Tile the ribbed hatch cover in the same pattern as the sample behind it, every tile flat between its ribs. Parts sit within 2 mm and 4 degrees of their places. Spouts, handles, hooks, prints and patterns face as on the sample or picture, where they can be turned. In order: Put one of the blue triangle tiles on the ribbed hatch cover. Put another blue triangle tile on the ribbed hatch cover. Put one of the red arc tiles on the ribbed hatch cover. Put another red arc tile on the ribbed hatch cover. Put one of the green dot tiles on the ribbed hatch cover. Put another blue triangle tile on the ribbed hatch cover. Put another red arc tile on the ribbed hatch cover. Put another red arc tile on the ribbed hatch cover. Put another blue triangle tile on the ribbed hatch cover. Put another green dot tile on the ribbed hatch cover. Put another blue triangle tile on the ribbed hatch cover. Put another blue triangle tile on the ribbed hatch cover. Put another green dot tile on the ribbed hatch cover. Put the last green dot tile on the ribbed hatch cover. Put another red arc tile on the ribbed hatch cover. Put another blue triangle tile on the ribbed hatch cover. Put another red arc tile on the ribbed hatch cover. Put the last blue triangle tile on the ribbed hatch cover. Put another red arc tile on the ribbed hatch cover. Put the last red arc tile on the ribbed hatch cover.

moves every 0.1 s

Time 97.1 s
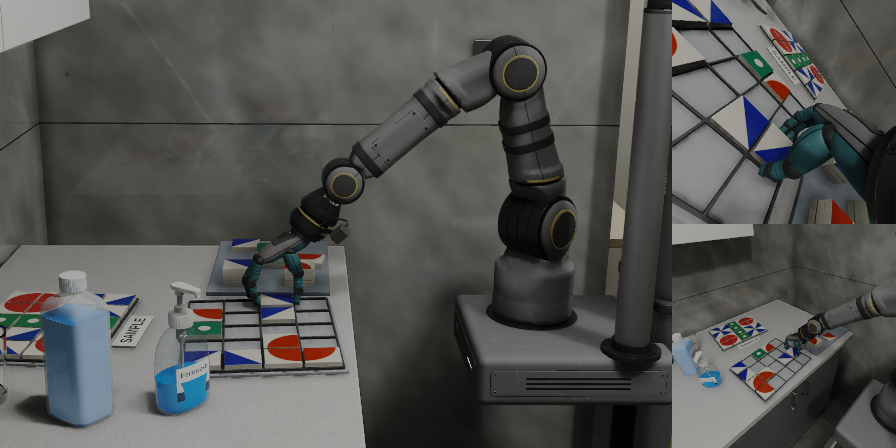C516 R478639633499600500400499491049t513506605i518567605m503568605e569549645

Rt500498500i500502500m500502500
Rt500498500i500503500m500503500
Rt500496500i500507500m500506500
Rt500498500
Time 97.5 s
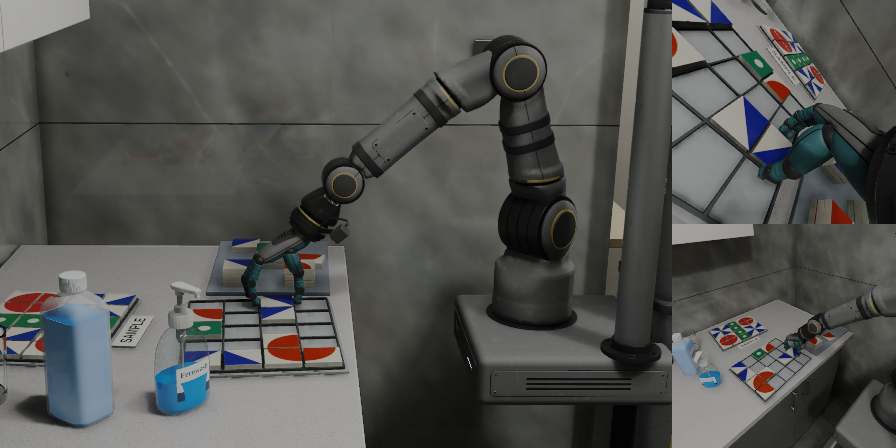C516 R478639633499600500400499491055t513504605i518571605m503572605e569549645

Rm500504500
hold
hold
hold
R500487503500500499500
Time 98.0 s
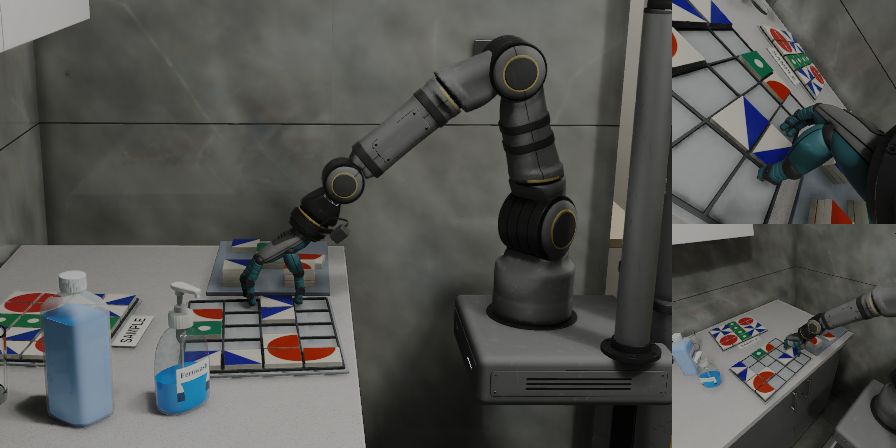C516 R478639633499600500400499491060t513503605i518575605m503575605e569549645

R500475508
R499466519
R498466532500501500500
R495471547
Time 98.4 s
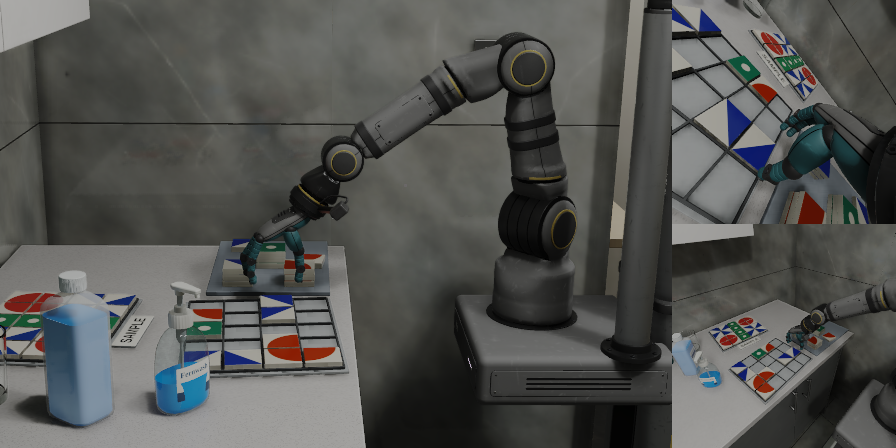C516 R478631636500600500400500491060t513503605i518575605m503575605e573547648

R493477558500502500500
R493485567
R492492571
R492498574500501500500
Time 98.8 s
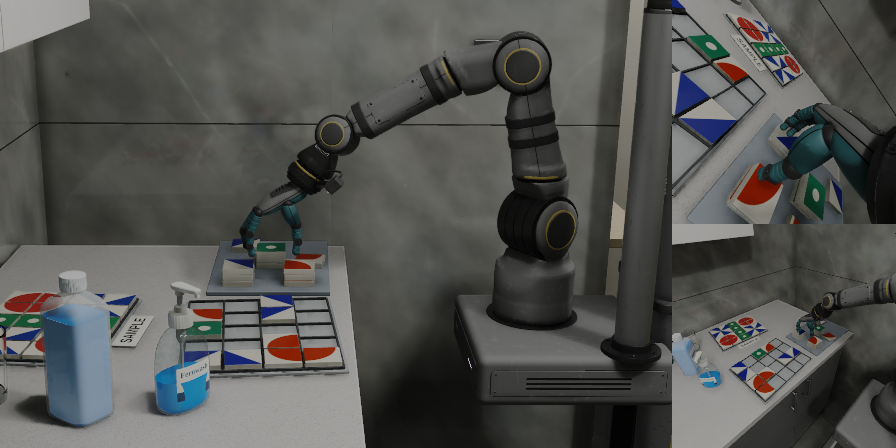C516 R476625657500600500400500493060t513503605i518575605m503575605e573547651

R492502574500501500500
R492506572
R493508566501501500500
R494509553
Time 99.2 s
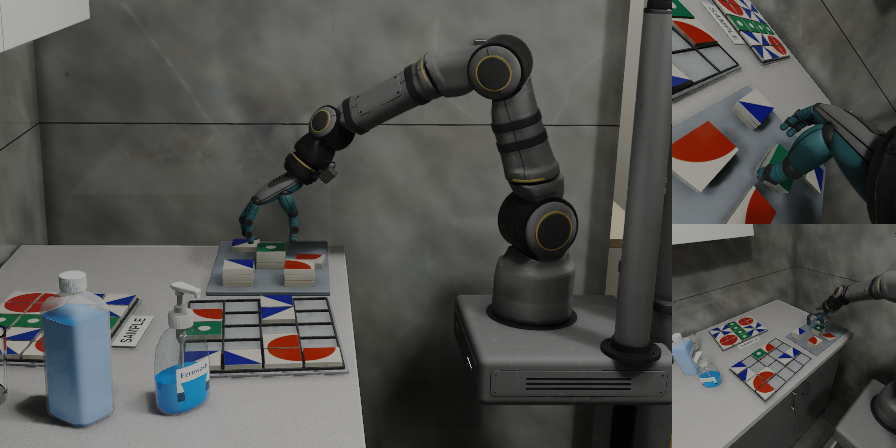C516 R474627678501600500400501494060t513503605i518575605m503575605e565549651

R496509537
R498507521
hold
hold
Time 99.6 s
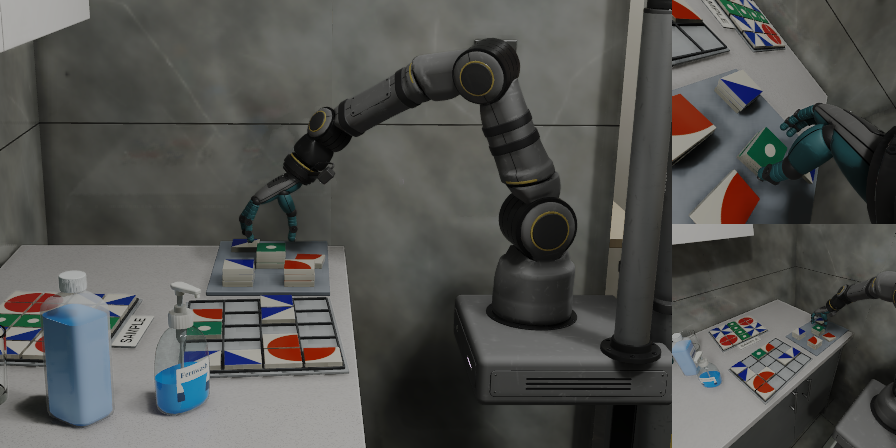C516 R473629685500600500400501494060t513503605i518575605m503575605e560551652

hold
hold
R500507501
R500513501
R500516501
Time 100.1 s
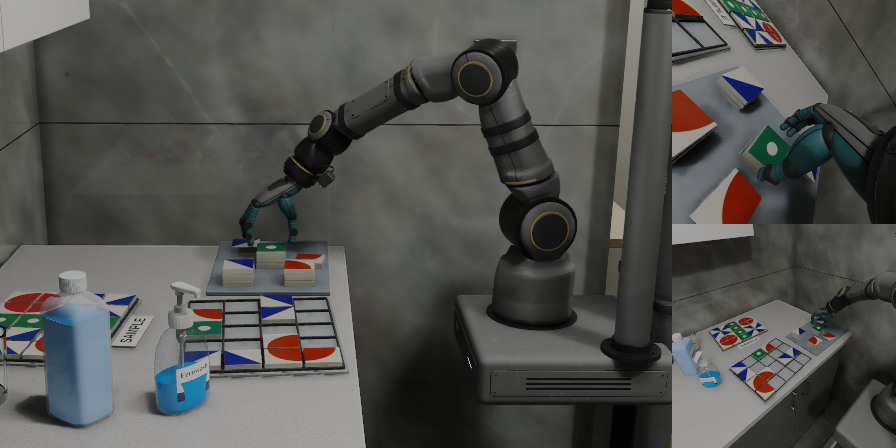C516 R473630685500600500400500494060t513503605i518575605m503575605e560551652

R500513500
R499508500
hold
hold
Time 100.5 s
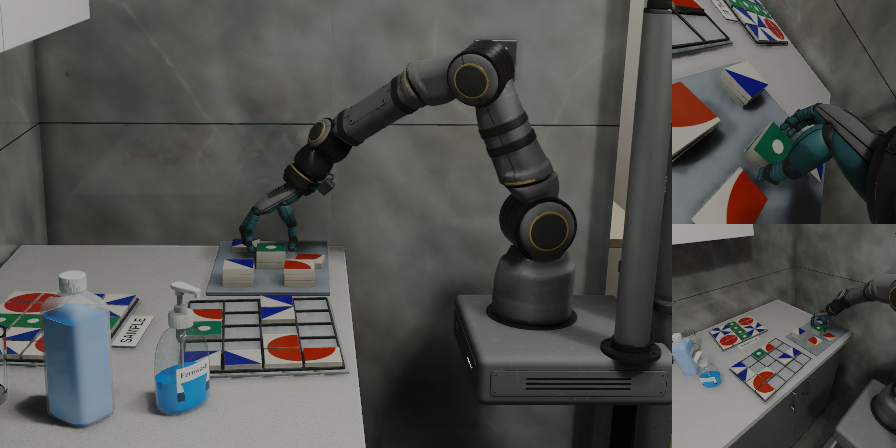C516 R473634685500600500400500494060t513503605i518575605m503575605e558552653

hold
R500500500
hold
Rt500502500i499497500m500497500
Rt500504500i499495500m500495500
Ri500495500
Rt500504500i500495500m500495500
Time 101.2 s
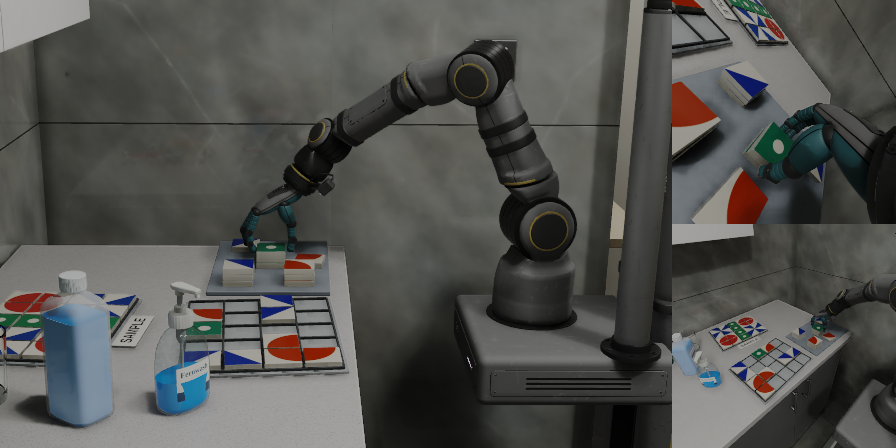C516 R473634685500600500400500494053t513506605i518571605m503571605e558552653

Rt500504500i500496500m500495500
Rt500504500
Rt500502500i500499500m501500500
Rt500506500i500496500m500499500
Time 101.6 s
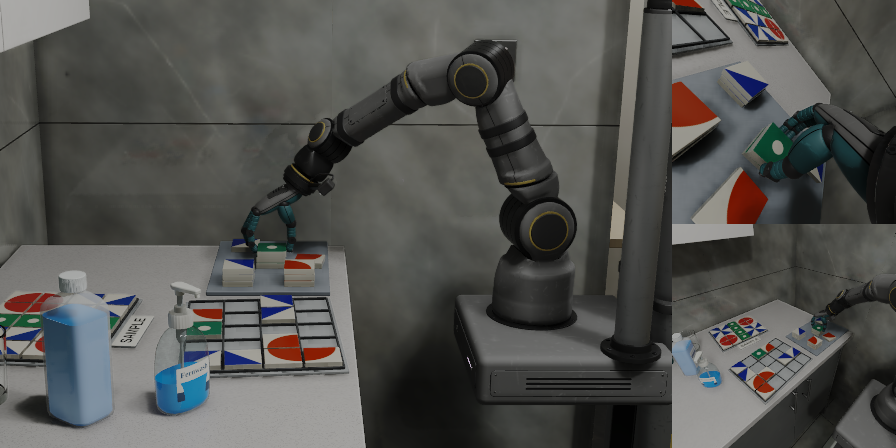C516 R473634685500600500400500494049t513507605i518568605m503568606e558552653

Rt500510499i500494499m500497499
Rt500511499i500493499
R500498500t500511499i500492499m500495499
R500490497t500511499
R501481492
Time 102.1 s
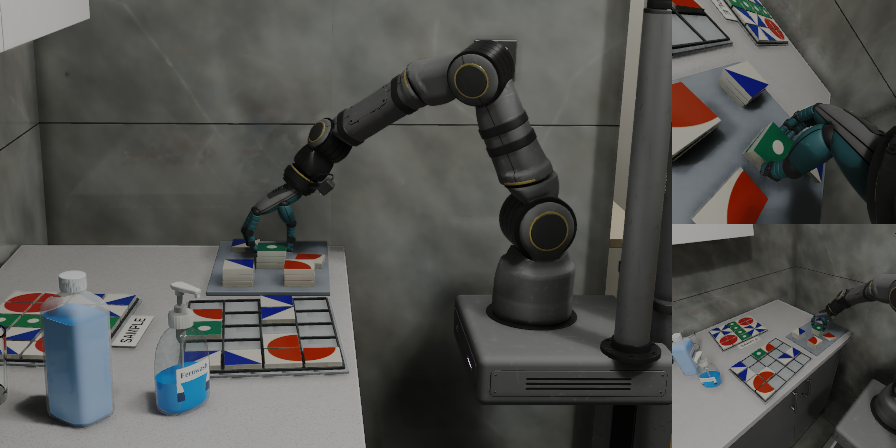C516 R473633685501600500400501495047t513509605i518567605m503568605e558552653

R502476479
R503477464
R505482448
R506487436500499500500
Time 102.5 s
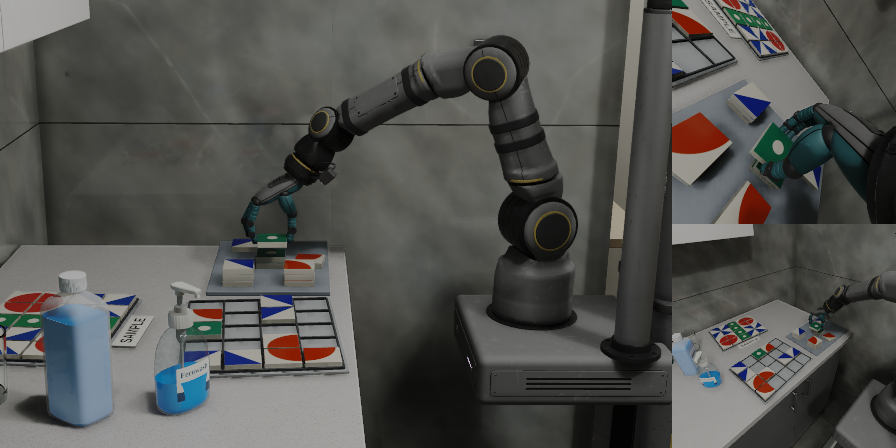C516 R474627677501600500400501495047t513509605i518567605m503568605e565549651

R507492429
R507496425499498500500
R507498423
R507500423499498500500t502512499
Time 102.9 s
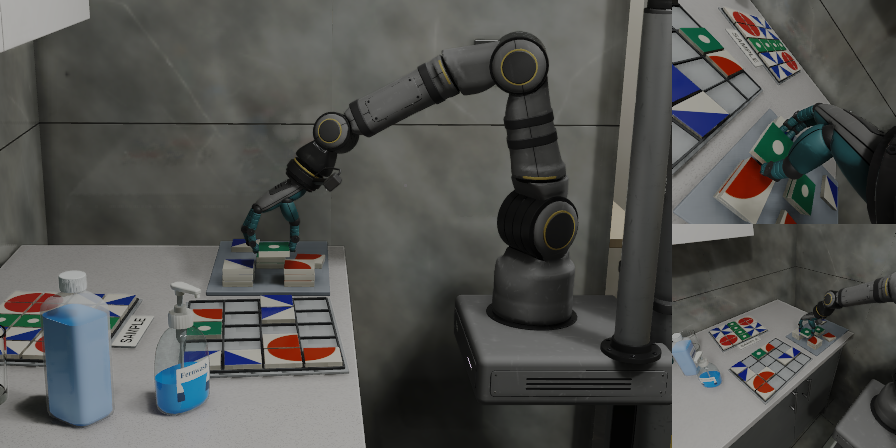C516 R476625658501600501400501493047t513509605i518567605m503568605e573547651

R508502422
R508506423
R508511423499499500500
R508516423499499500500
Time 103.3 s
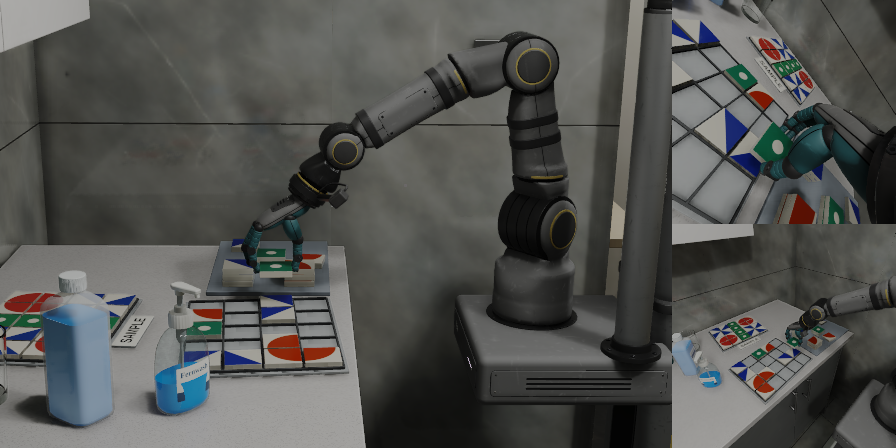C516 R479627632501600500400501492046t514509605i518567605m503568605e574547649

R507519425
R507520430500499501500e489506469
R506520445
R504517462499499501500
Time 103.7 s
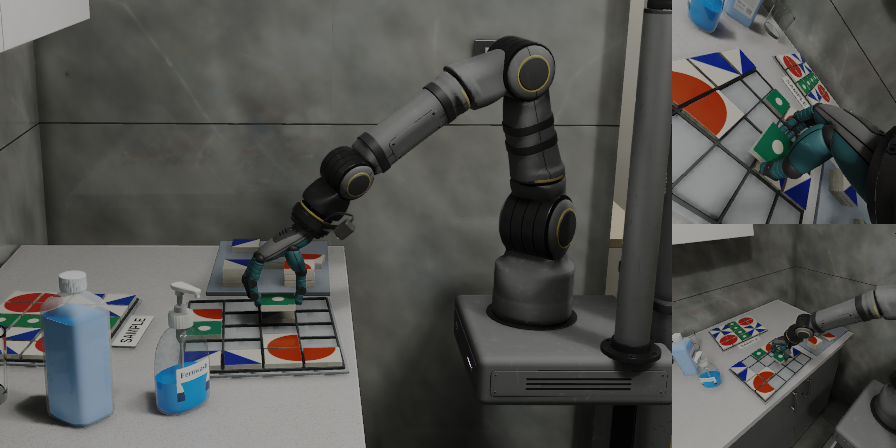C516 R481633611500600500400500491046t514509605i518567605m503568605e571549641

R502512479499499500500t499511499
hold
hold
hold
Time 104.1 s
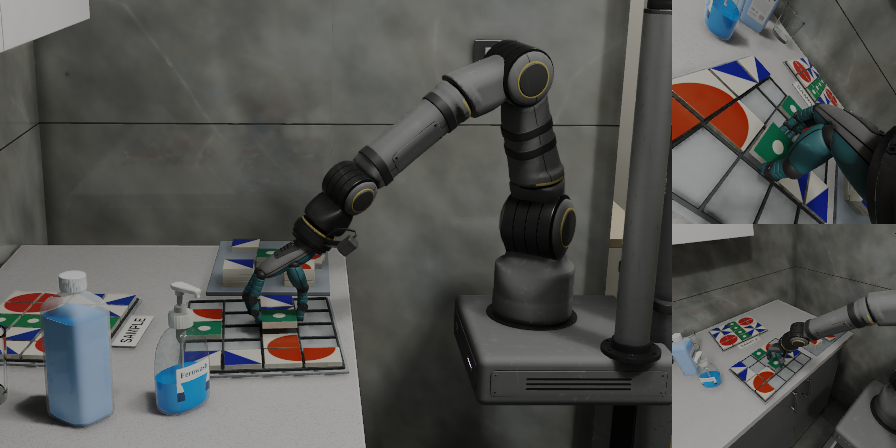C516 R481636605500600500401500490046t513509604i518567605m503568605e570550637

R500500501
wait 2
R500504501
R500509501
R501511501
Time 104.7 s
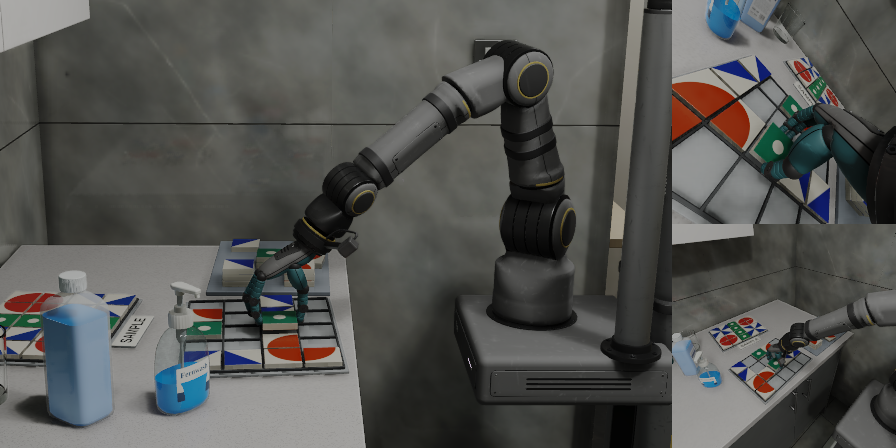C516 R481637605500600500401500490046t513509604i518567605m503568605e569550637

R500510501
R500506501
hold
R500502501
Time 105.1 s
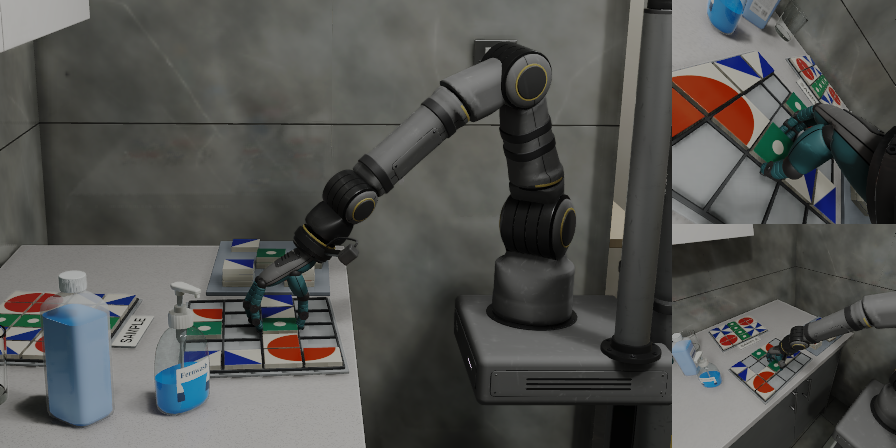C516 R481639605500600500401500490046t513508604i518567605m503568605e569550636

Rt501512499
hold
hold
R499500501
hold
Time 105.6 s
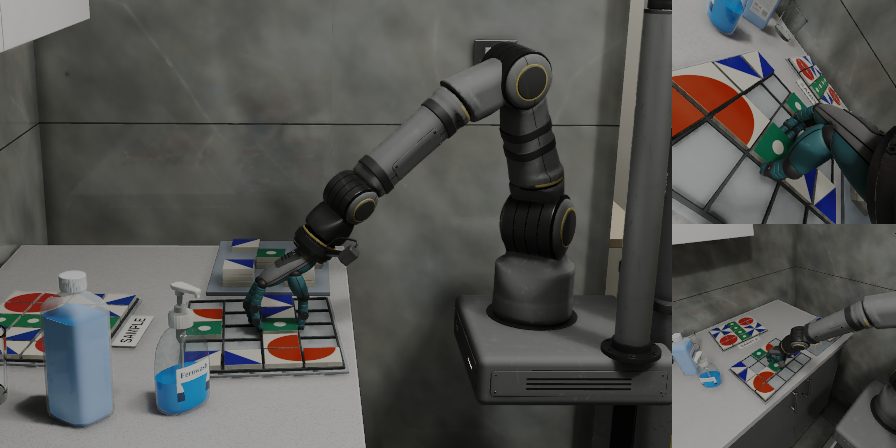C516 R481639605500600500401500490046t513508604i518567605m503567605e569550636

hold
hold
Rt501507500i500495500m500497500
Rt500501500i500499500m500499500
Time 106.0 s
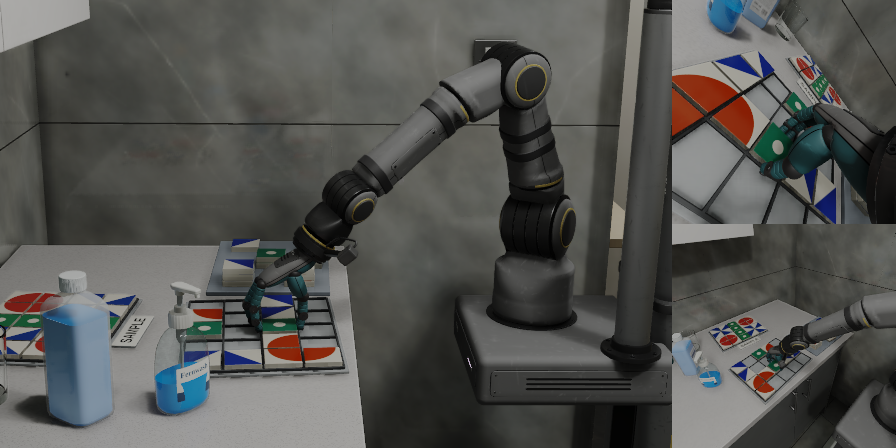C516 R481639605500600500401500490047t513508605i518567605m503568605e569550636

Rt500499500i500501500m500501500
Rt500499500i500502500m500502500
Rt500498500i500502500m500502500
Rt500498500i500503500m500503500
Rt500496500i500506500m500506500
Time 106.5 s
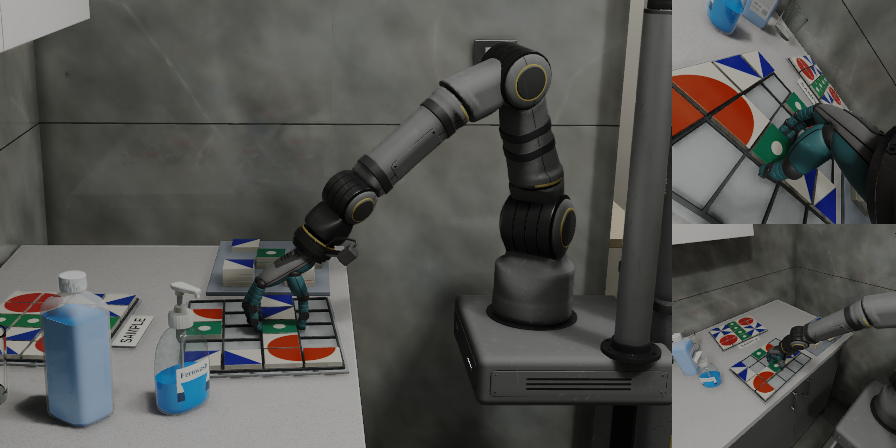C516 R481639605500600500401500490052t513506605i518570605m503570605e569550636

Rt500497500
hold
hold
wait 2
R499487504
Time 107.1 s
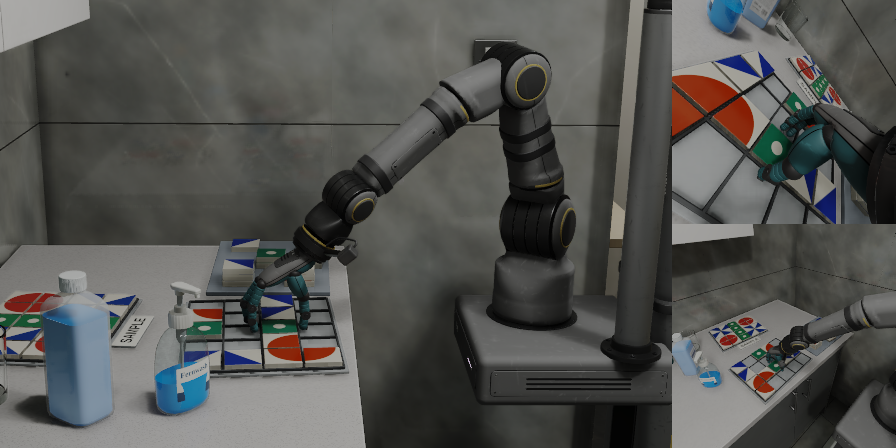C516 R481639605500600500401500490060t513503605i518575605m503575605e569550636

R497474510500501500500
R491466525
R486466540
R480471555500502500500
